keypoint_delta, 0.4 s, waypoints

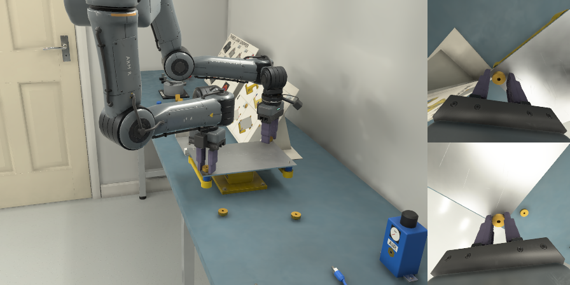R -7 594 1172, 0 100 0, 87 0 -50, 26. L 201 594 1404, 0 100 0, -56 0 -83, 37. Base. Camera 708, 1 40 92, 100 -2 0

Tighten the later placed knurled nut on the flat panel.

R500500500532500496467500504 L500499501539500489462500508 B500500500
